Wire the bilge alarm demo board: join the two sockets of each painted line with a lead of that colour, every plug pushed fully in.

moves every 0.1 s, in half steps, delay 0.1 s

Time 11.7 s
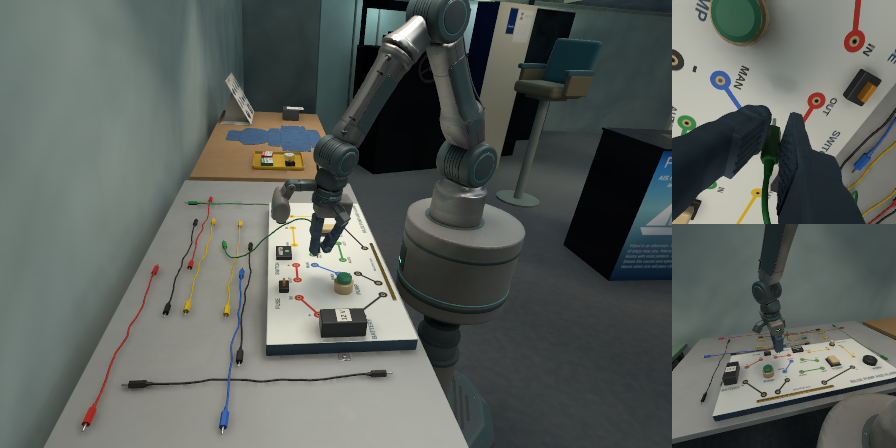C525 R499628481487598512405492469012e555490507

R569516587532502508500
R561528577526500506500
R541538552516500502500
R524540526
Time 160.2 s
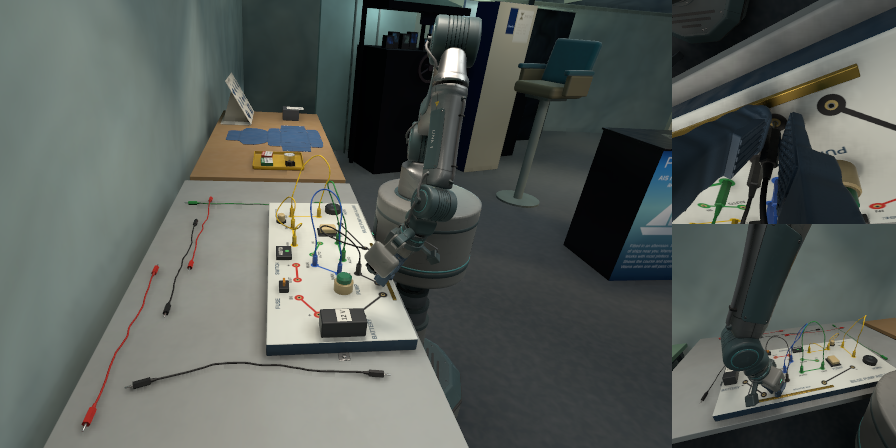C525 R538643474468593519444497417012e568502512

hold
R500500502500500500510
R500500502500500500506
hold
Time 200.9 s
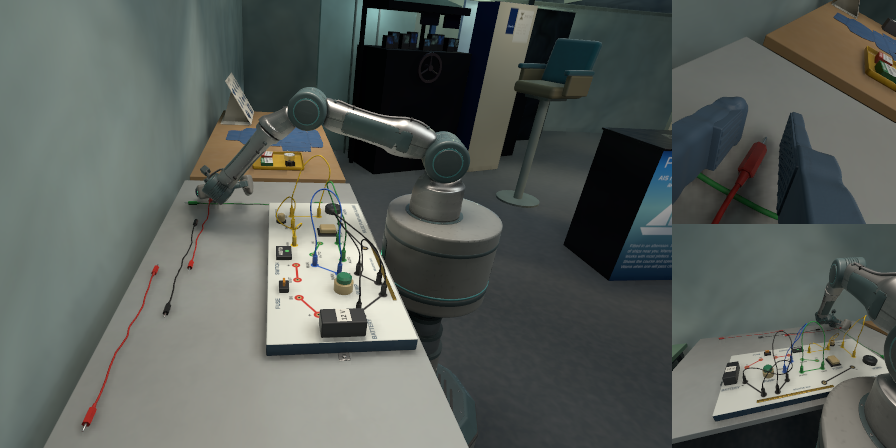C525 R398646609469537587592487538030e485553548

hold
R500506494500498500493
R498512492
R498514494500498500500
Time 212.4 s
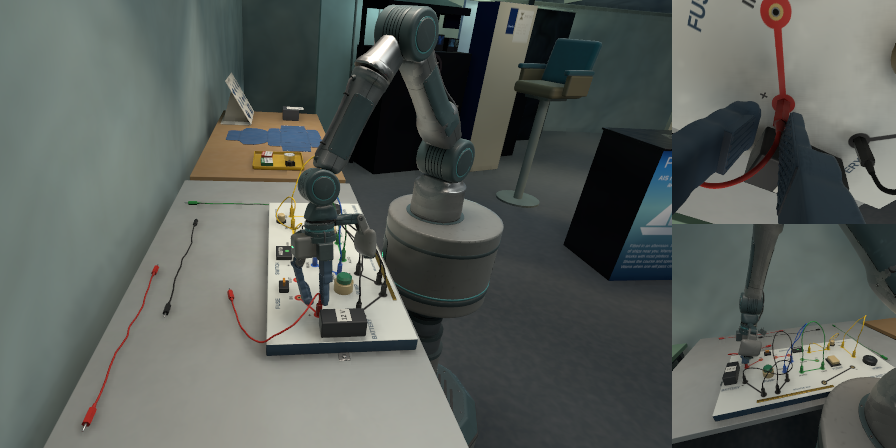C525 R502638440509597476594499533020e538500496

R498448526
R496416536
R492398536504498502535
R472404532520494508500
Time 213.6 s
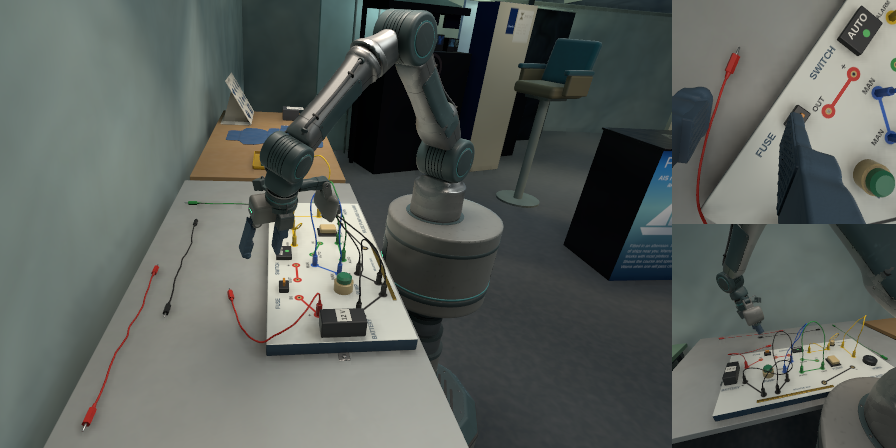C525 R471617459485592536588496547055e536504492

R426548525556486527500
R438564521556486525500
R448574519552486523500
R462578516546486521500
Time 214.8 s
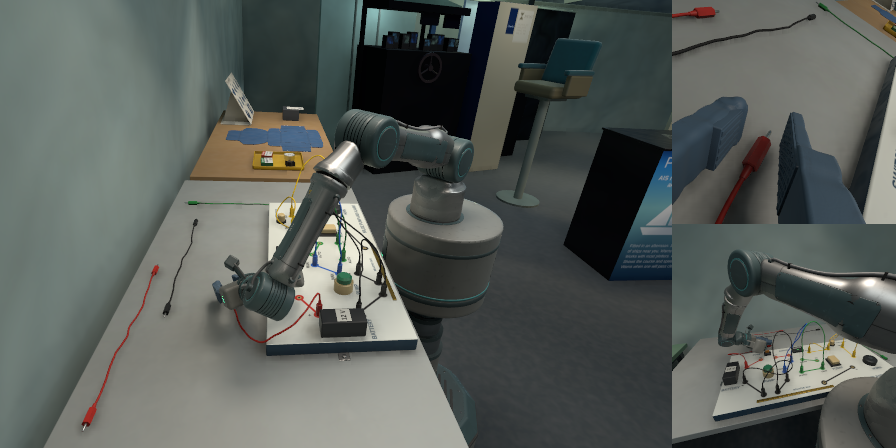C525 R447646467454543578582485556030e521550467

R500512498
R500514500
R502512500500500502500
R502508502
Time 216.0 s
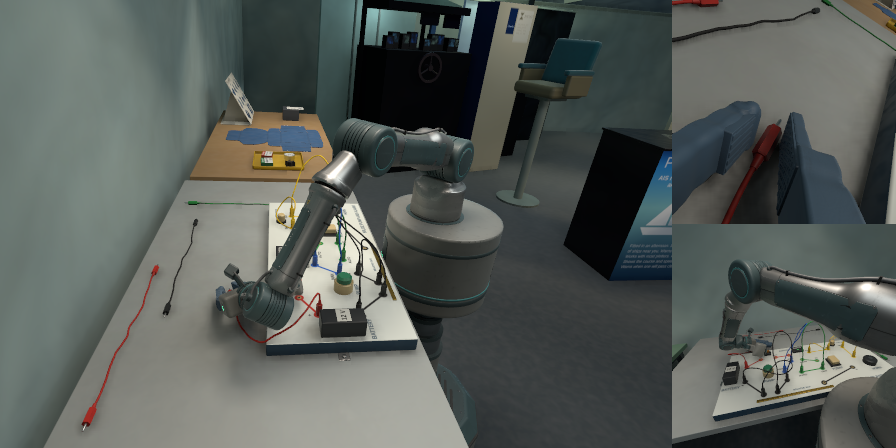C525 R447651466454542578582486555017e520555466

R502504502
R502504502498500500495
hold
hold
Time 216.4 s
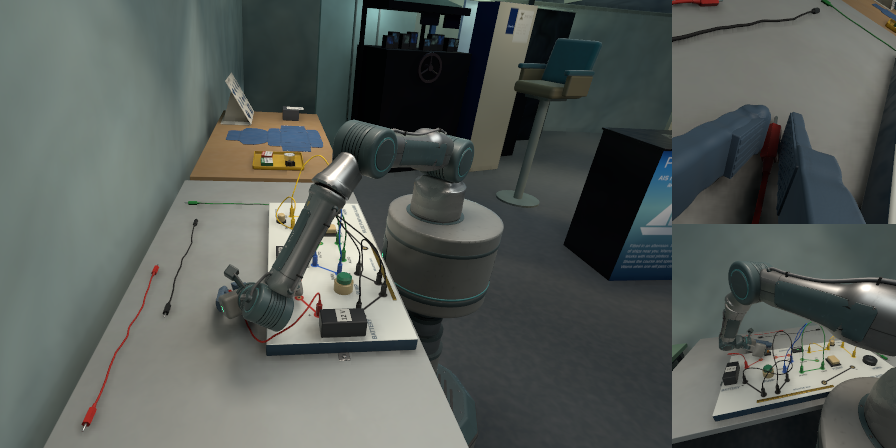C525 R447651466454542578582486555012e520555466

hold
R506476500496498496500
R512448500490498490500
R520422498476496478500
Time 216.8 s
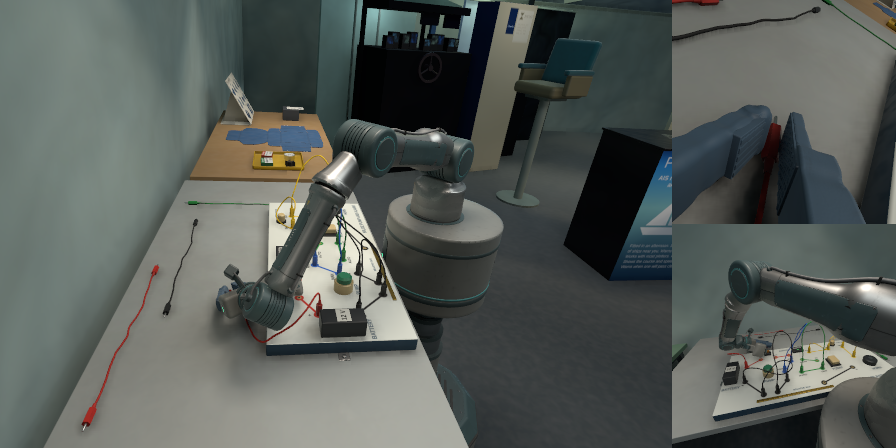C525 R447650466454543578582486556012e520553466

R526416498466494466500
R530416496458494460500
R534424494457492457500
R538428490457492455500
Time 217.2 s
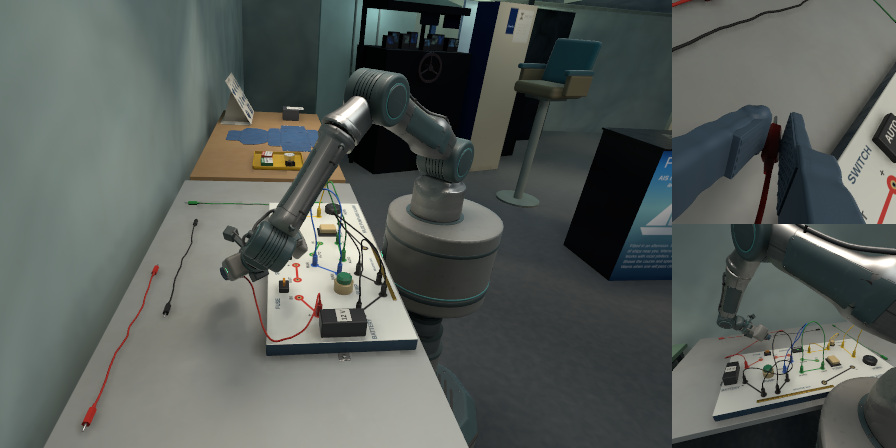C525 R452634465463568564576482563012e525527477

R546434489457492455500
R556442489457492455500
R568454491457490453500
R578474489457490453500
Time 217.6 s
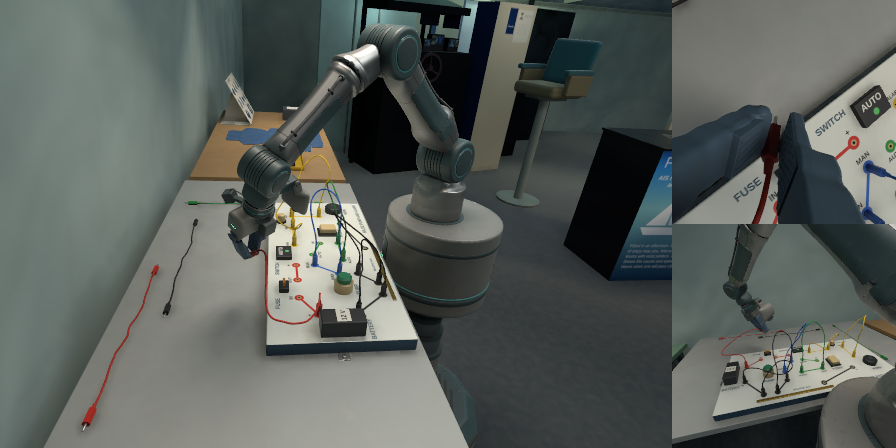C525 R461620463485592536565482573012e530507493

R586498487457492453500
R586524485457492453500
R578546487457492453500
R562566489461492458500
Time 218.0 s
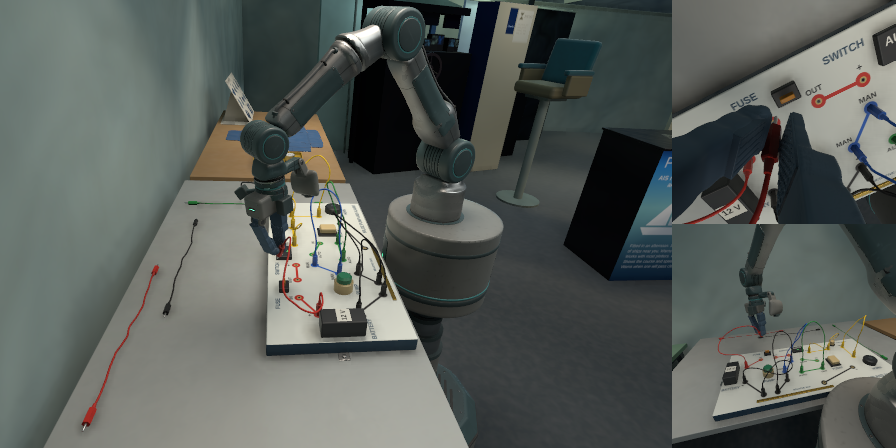C525 R478619460516599505555487583012e531501503

R548580493464494466500
R528576496478496480500
R514560500492498492500
R506536500
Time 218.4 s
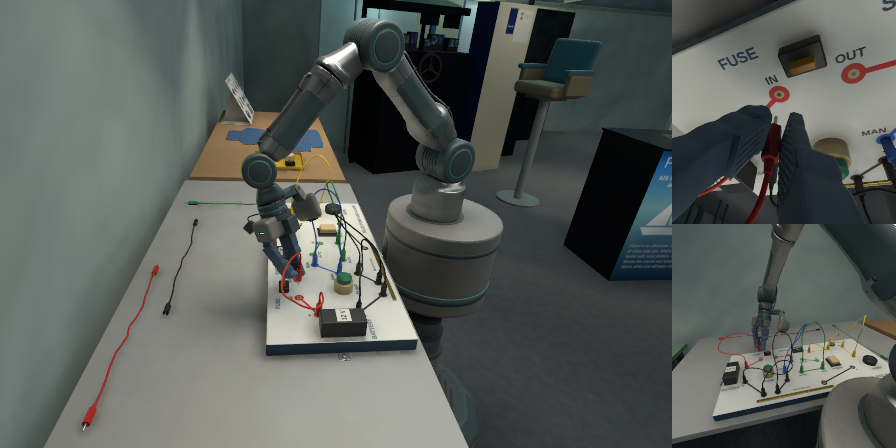C525 R488635458539591484549495587012e521508503

R504516500
R502502502
hold
hold
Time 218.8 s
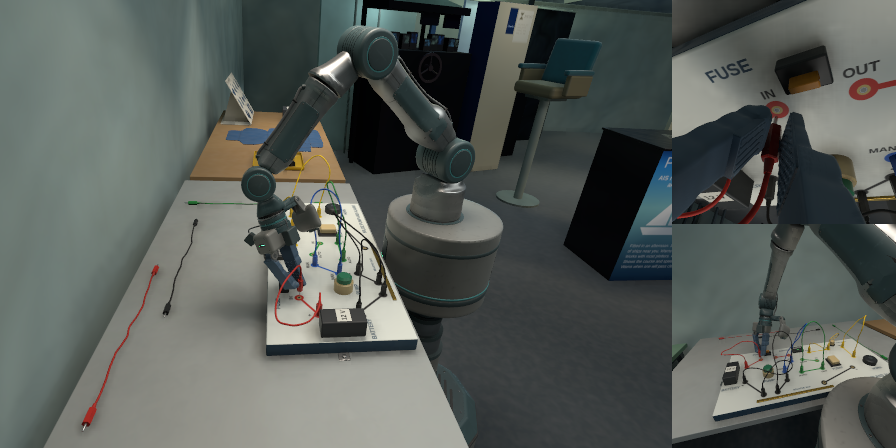C525 R489640458539590484548495587012e519511502

hold
hold
R502498500
R502502500
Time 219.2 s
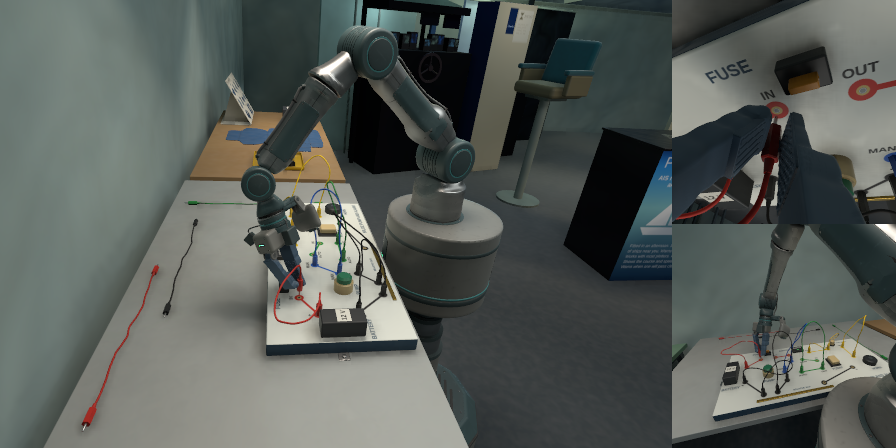C525 R489640458539590484548495587012e519511502

R502506500
R502506502
R502504502
R502504502
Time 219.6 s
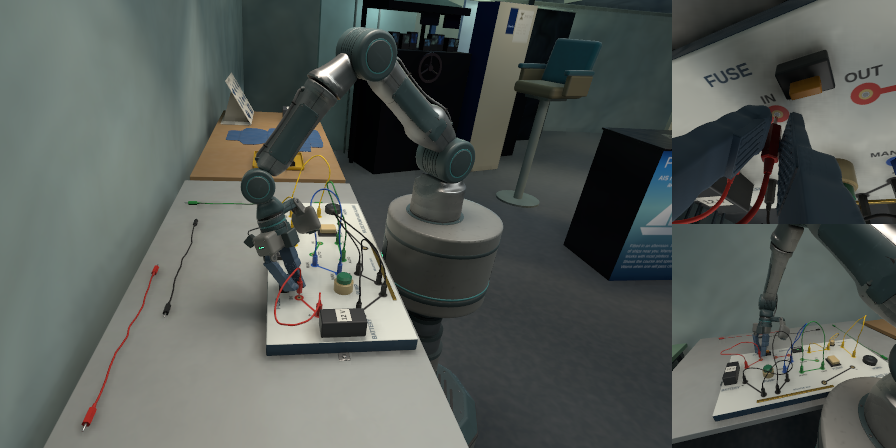C525 R488641457540590484548495587012e518512502

R502504500
hold
hold
hold
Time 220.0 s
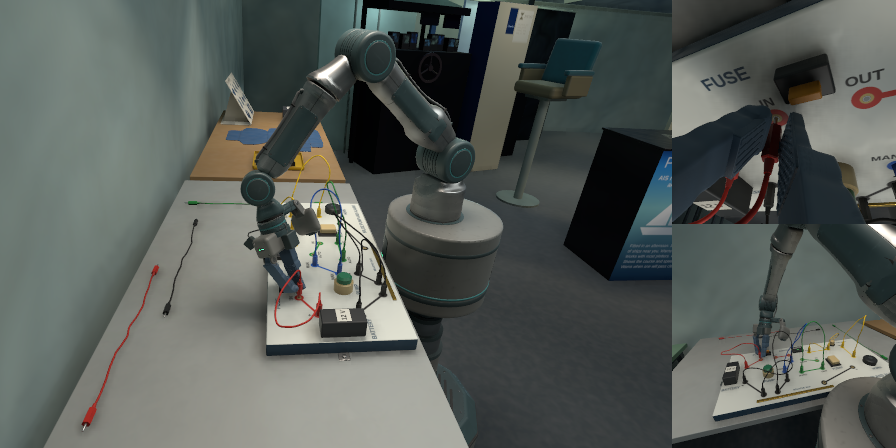C525 R489642457540590484548495587012e518513501

R502504502
R502508502
hold
R502502502500500500510
R502500502500500500506
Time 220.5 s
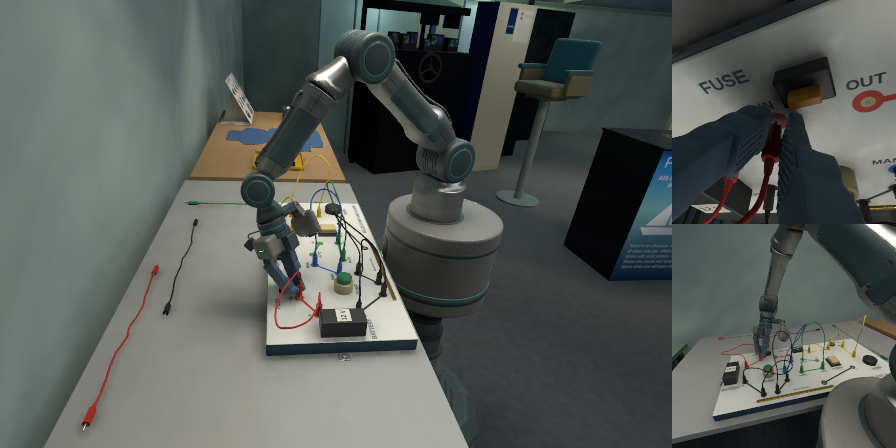C525 R489643457540590483548495587012e517513501

hold
hold
R504492502500500502500
R510478500502500510500
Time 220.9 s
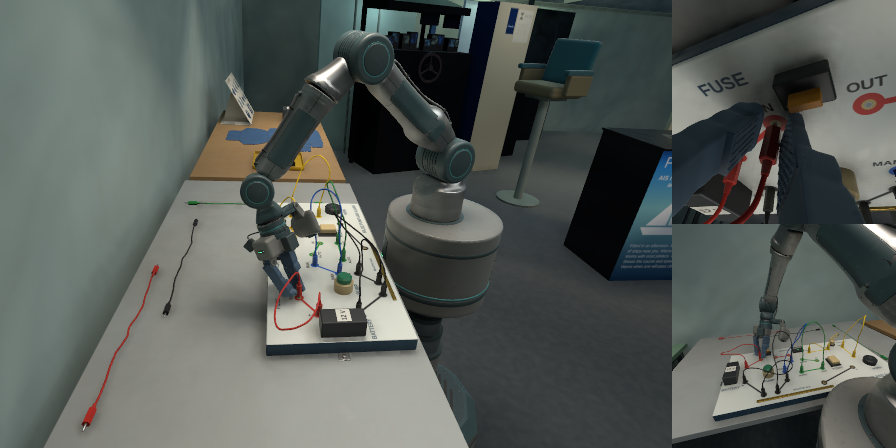C525 R488644458540590483548495587018e517514501

R516462498504500516500
R516456496504500520500
R512464496504500520500
R504480494504500516500
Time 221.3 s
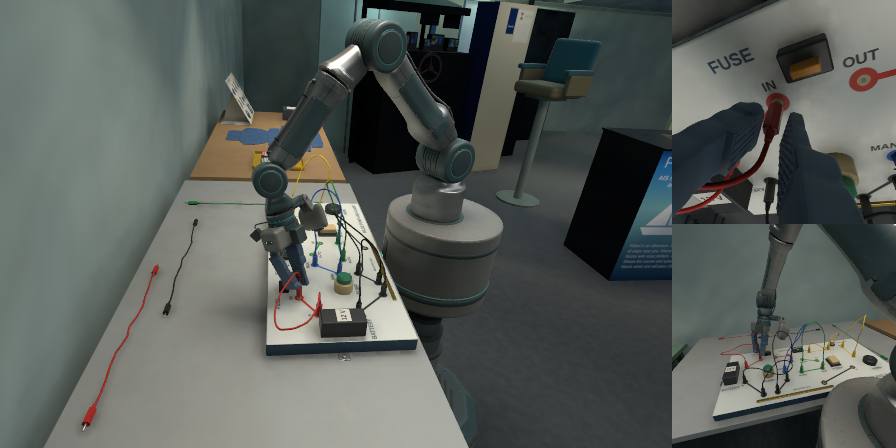C525 R491638457531594485549498587018e525506502

R498494492502500510500
hold
R500500500
R502498502500500500482
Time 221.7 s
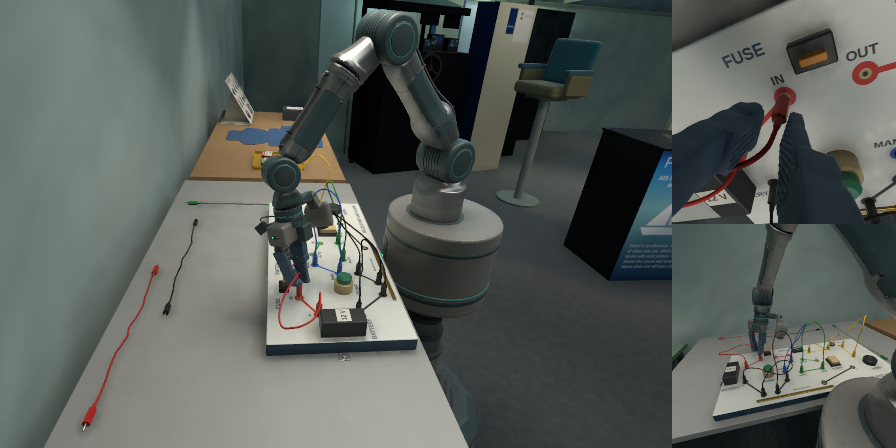C525 R490636456523596487549500587018e529503502

hold
hold
hold
R502498500
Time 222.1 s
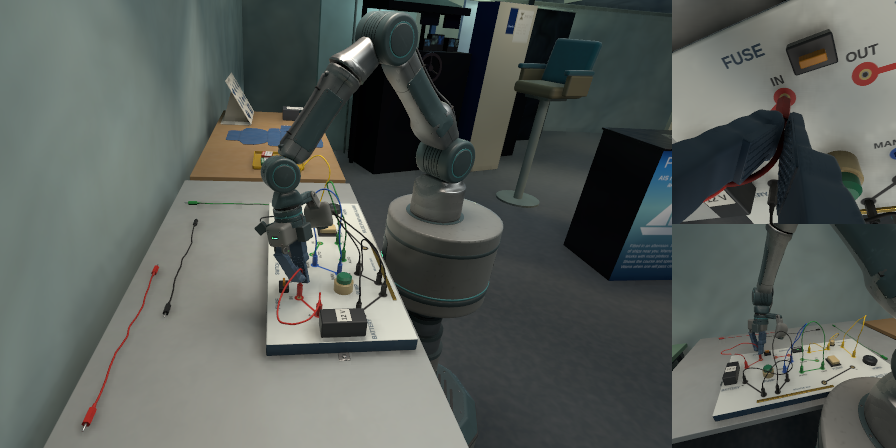C525 R490636456523596487549500587002e528503502

R502504500
R502512500
R502516500
R502518500
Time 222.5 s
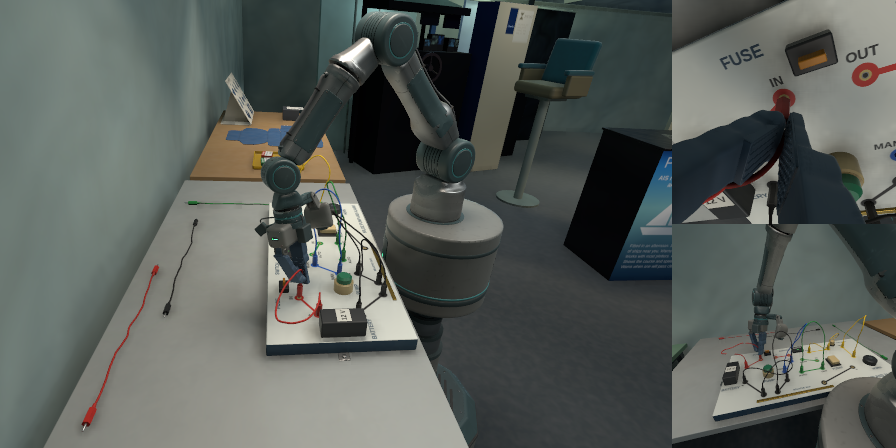C525 R490637456523596487549500587002e528504501

R502520500
R504518500
R504518500
R504520500
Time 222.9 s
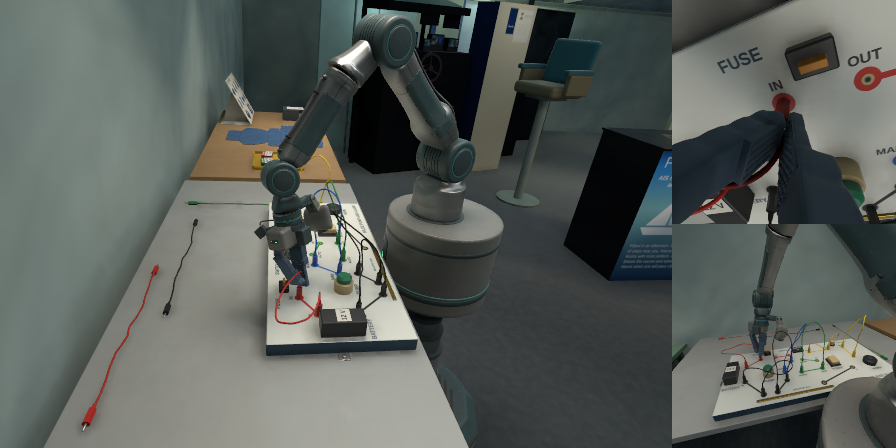C525 R490638456523597487549500587002e527505501

hold
hold
R504512502
R502504502500500500518
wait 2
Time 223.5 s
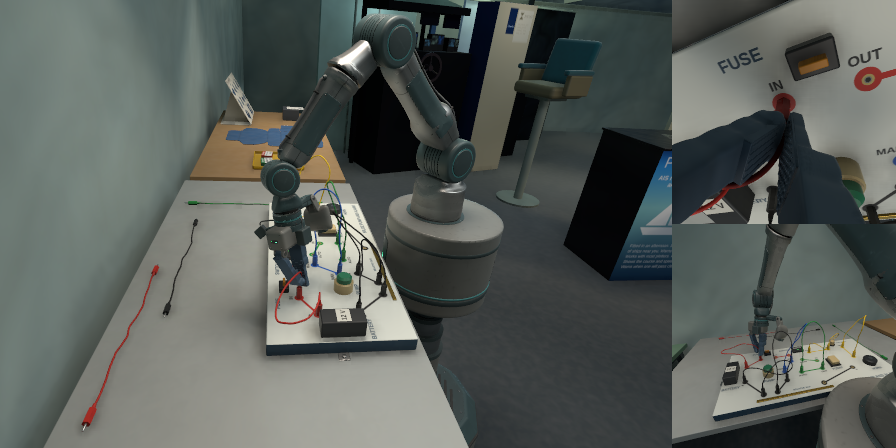C525 R490638456523596487549500587002e527505501

hold
hold
hold
R500498504
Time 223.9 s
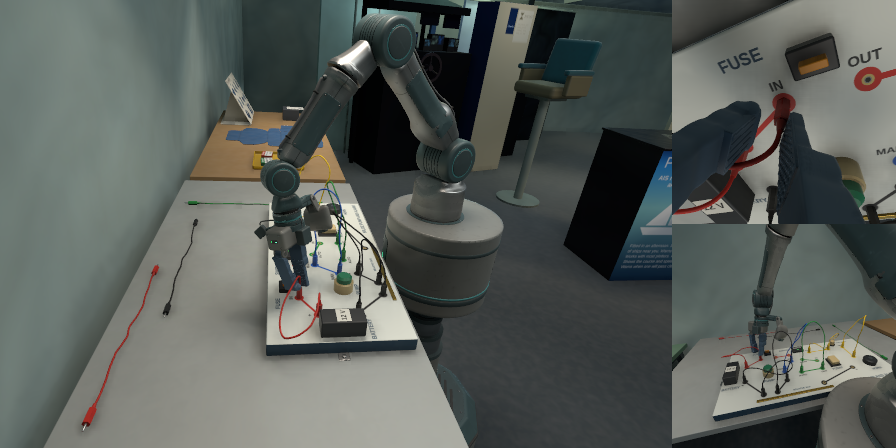C525 R490638456523596487549500587020e527505501

R492476508502500502500
R480448514502500506500
R466418522506500514500
R456402529510500518535
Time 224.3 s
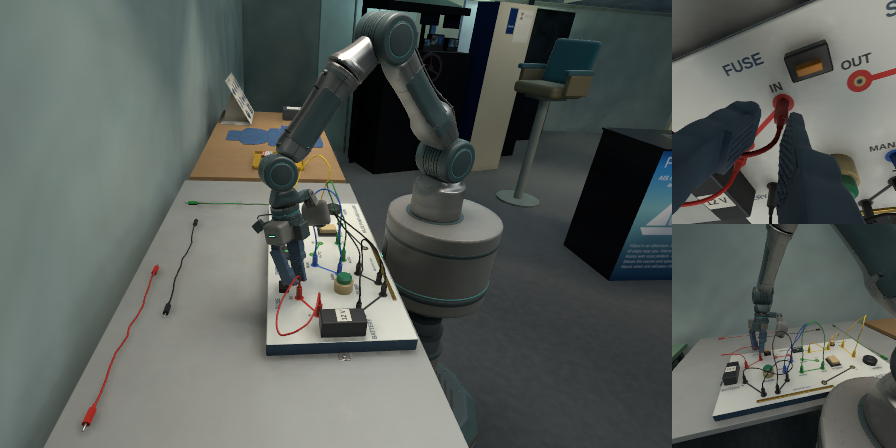C525 R488633457522597488549500587020e529502503

R452394531512500520500
R452394531514500520500
R448396529512500520500
R442404531512500518500
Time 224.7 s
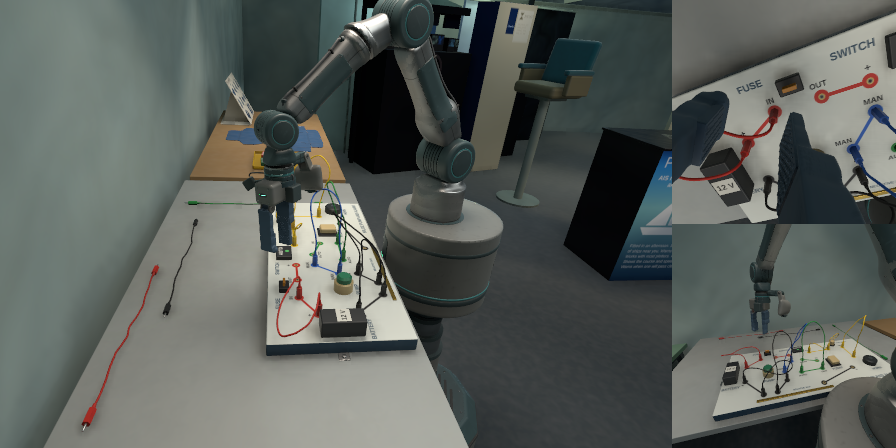C525 R477612463508600496549500587055e538493510

R424424535516504520500
R404452537522506522483
R392488537526508526500
R388518535530510528500
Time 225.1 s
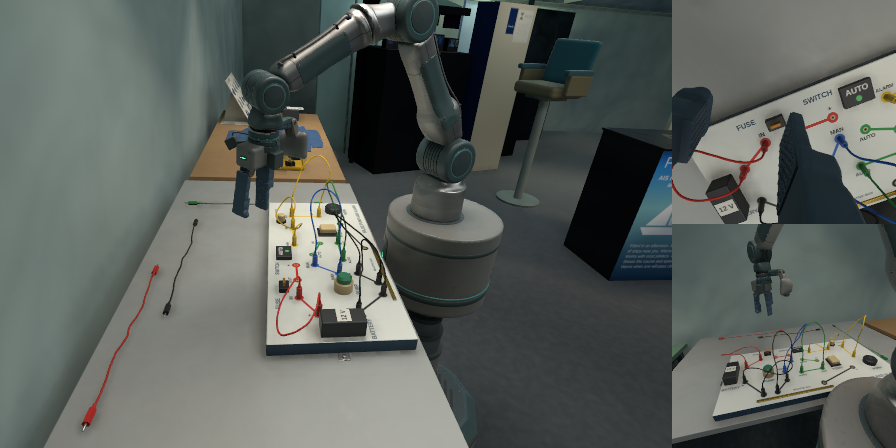C525 R461596470493599507551497586054e539492512

R388534531532510532500
R388540531532508534500
R390542531532508534500
R390542531534510534500
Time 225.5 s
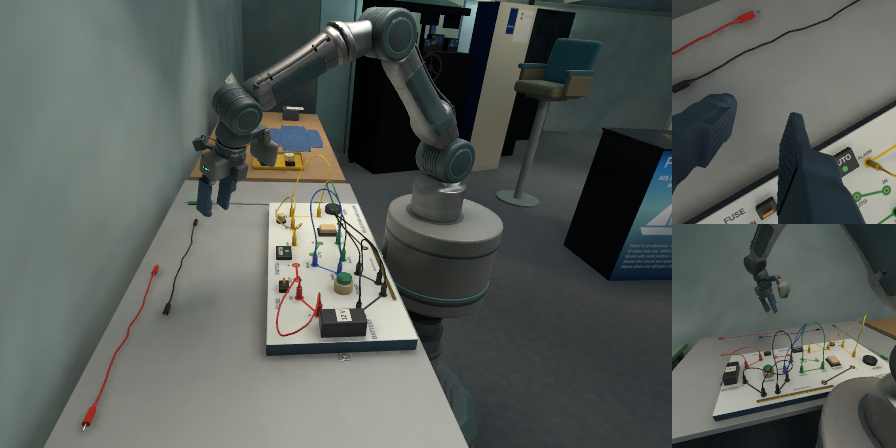C525 R436602477474592530558490581038e527503505

R392544529534510536500
R396548529534508536500
R406560527534508536500
R416576525532508534500
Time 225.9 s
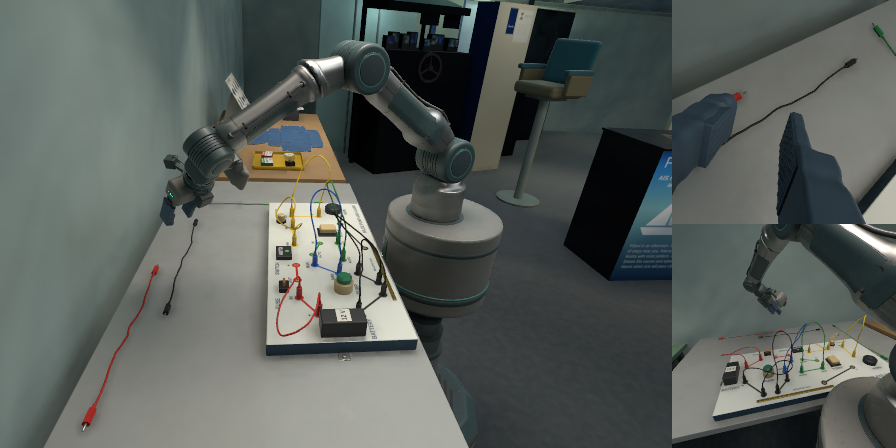C525 R413611484457573553567486573038e513521496

R434590519530508532500
R452598515528506530500
R468598512524504524500
R478592510520504520500
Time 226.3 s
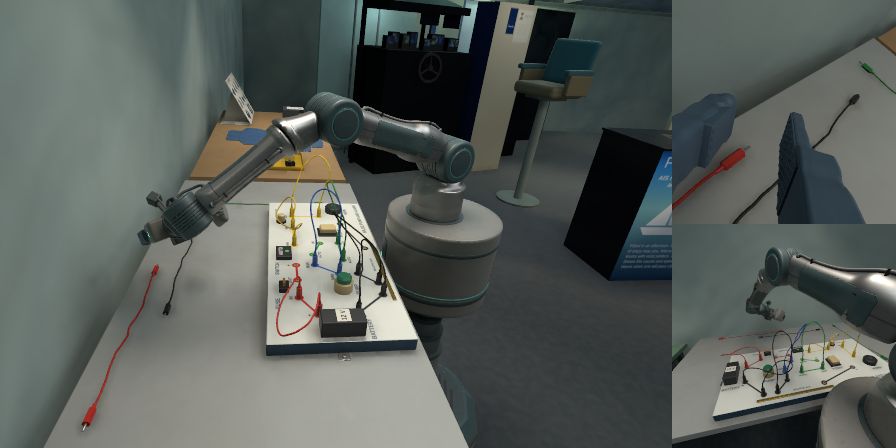C525 R397629488448549570575487565038e502550488

R488574506512502512500
R496554504
R500524502
hold
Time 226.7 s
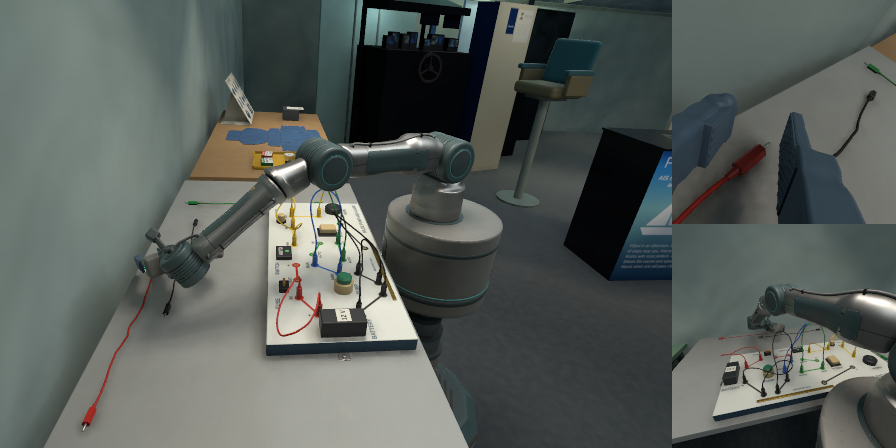C525 R394644489445538575577488562038e499572486

hold
hold
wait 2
R504498504
hold
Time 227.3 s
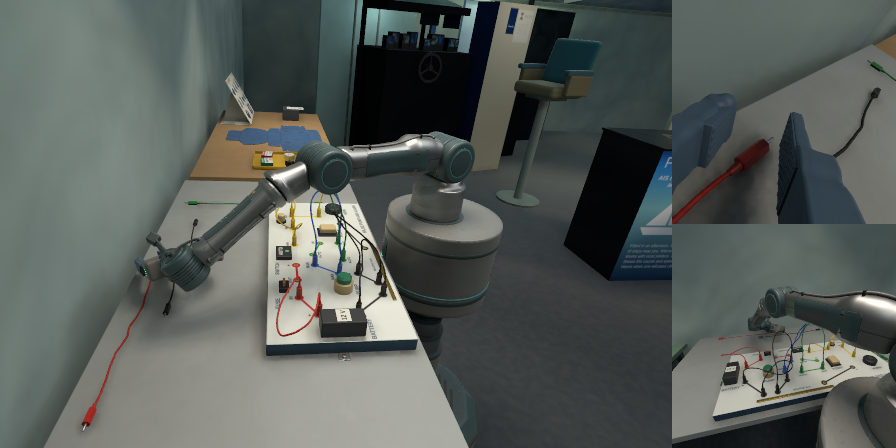C525 R394646489445538575577488563038e499573486

R504496502
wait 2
R502502500500500502494
R500508500
R502512500
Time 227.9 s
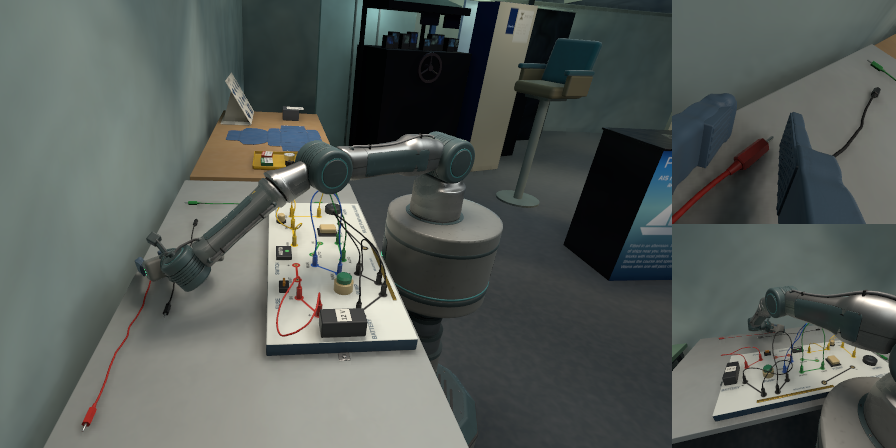C525 R394646489445537575577488563038e499574486

R502510502
R504506502
R504502502
R504502502
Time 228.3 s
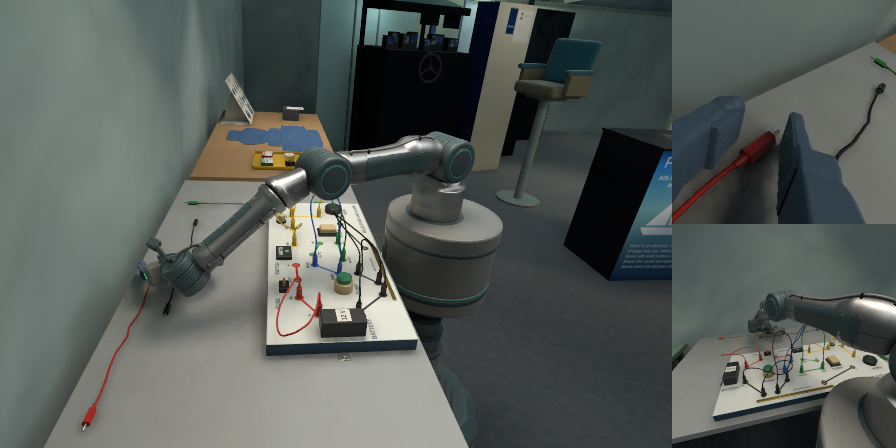C525 R393649489445537575577488563032e499577486

R502502502
R502502502
R502500502500500500485
R502502500
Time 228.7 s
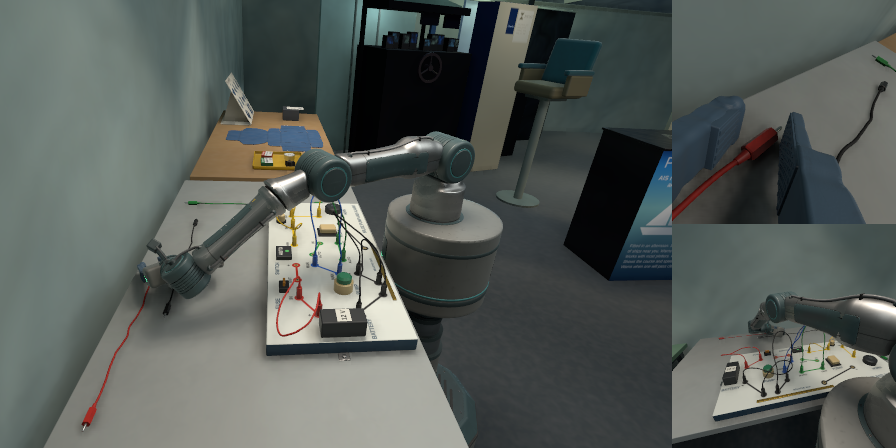C525 R393650489445537575577488563032e499578486

R498504498500500500481
R498506498
R500502500
R500500500500498500495
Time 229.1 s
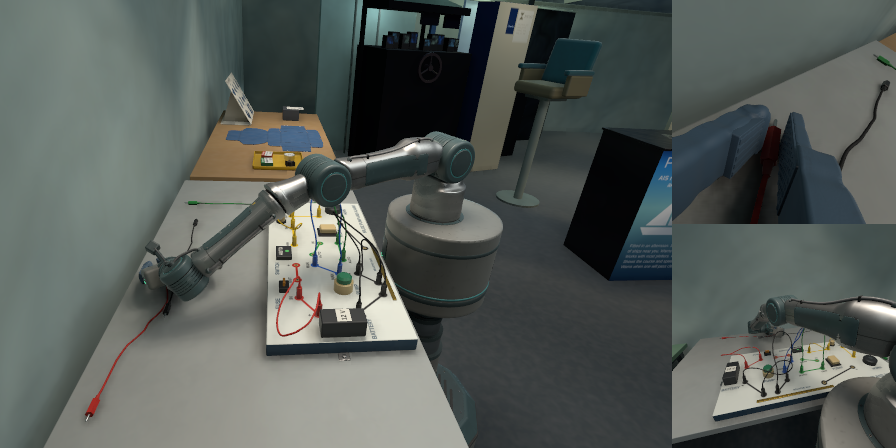C525 R393651488445537575577488563013e499582486

hold
hold
hold
hold
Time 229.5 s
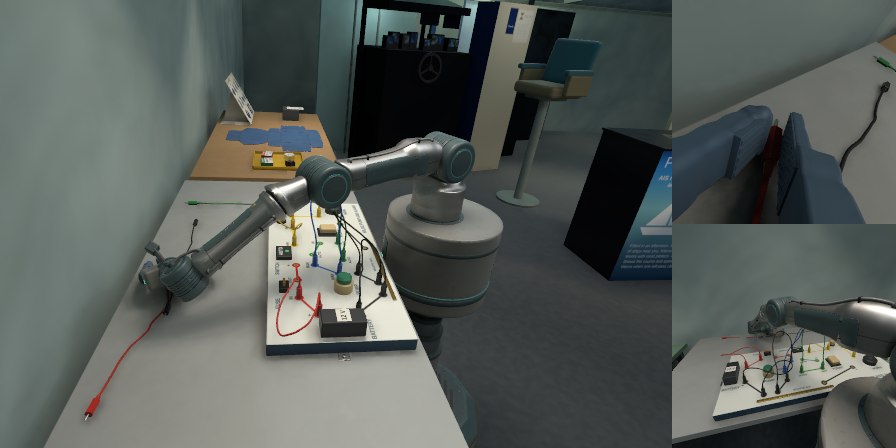C525 R393651488445536575577488563011e499583486

hold
R506474502498498496506
R512444502496498492500
R522410502488494484500
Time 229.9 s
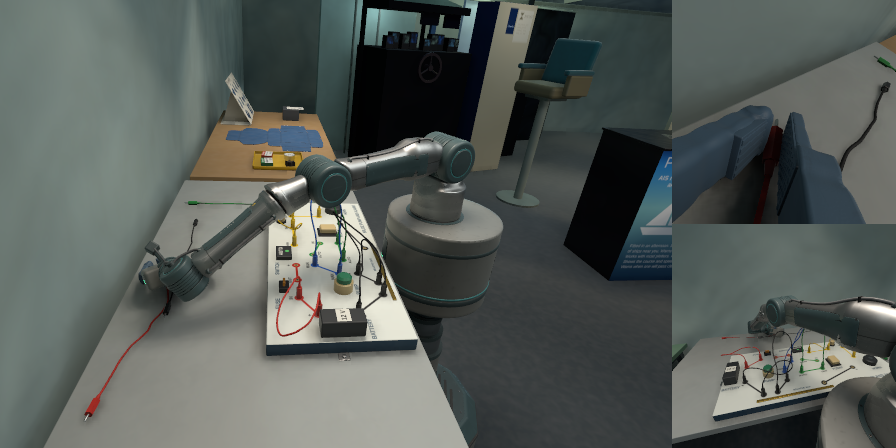C525 R393650488444537574576487563011e499580486

R534400504482492474500
R548398505478490466500
R560408505476488462500
R578420505475486458500
